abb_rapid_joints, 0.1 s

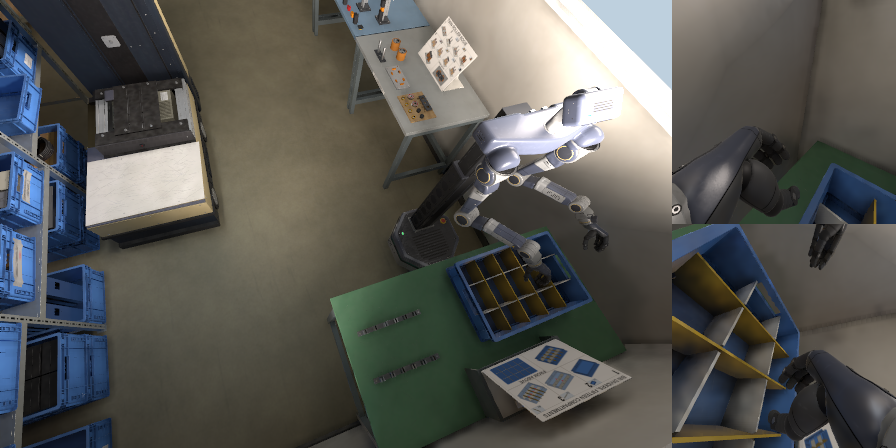R joints -8 17 -17 88 16 -56 -58, 535 7 995, 50 -13 -85, 32 95 4, 39, tips 15 20 124, 21 74 125, 4 74 125, -12 75 121, -28 76 109. L joints 12 -7 9 113 3 -40 47, 499 332 1074, 68 -24 -69, -52 -82 -23, 39, tips 15 -20 124, 21 -74 125, 4 -74 125, -12 -74 122, -28 -77 109. Torso joints 755. Base. Camera 470 -1108 2326, -34 20 -92, 33 94 8
T_ROB_R: MoveAbsJ [-8.3,16.9,-17.1,87.9,16.2,-56.0,-57.7], vmax, fine, tool0;
T_ROB_R: g_MoveTo 39.3;
T_ROB_R: Set_thumb [15.1,19.6,124.1];
T_ROB_R: Set_index [21.2,74.2,125.2];
T_ROB_R: Set_middle [3.6,73.6,125.2];
T_ROB_R: Set_ring [-12.2,74.8,121.4];
T_ROB_R: Set_little [-27.9,76.4,109.2];
T_ROB_L: MoveAbsJ [12.0,-7.2,9.2,112.8,3.1,-40.1,46.9], vmax, fine, tool0;
T_ROB_L: g_MoveTo 39.1;
T_ROB_L: Set_thumb [14.9,-19.7,124.2];
T_ROB_L: Set_index [21.0,-73.7,125.5];
T_ROB_L: Set_middle [4.1,-73.9,125.5];
T_ROB_L: Set_ring [-12.5,-74.3,121.7];
T_ROB_L: Set_little [-27.7,-76.6,109.3];
Set_torso [755.3];
Set_base [0.0,0.0,0.0];

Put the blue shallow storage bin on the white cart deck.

T_ROB_R: MoveAbsJ [-9.2,15.1,-14.9,91.2,10.2,-58.4,-44.4], vmax, fine, tool0;
T_ROB_R: Set_thumb [15.3,20.0,124.1];
T_ROB_R: Set_index [21.4,74.3,125.2];
T_ROB_R: Set_middle [3.6,73.7,125.1];
T_ROB_R: Set_ring [-12.0,75.1,121.4];
T_ROB_R: Set_little [-27.8,76.5,109.1];
T_ROB_L: MoveAbsJ [10.6,-5.2,-0.4,108.3,-23.8,-44.9,78.6], vmax, fine, tool0;
T_ROB_L: Set_thumb [15.1,-19.1,124.1];
T_ROB_L: Set_little [-27.7,-76.7,109.3];
Set_base [0.0,-0.2,0.0];
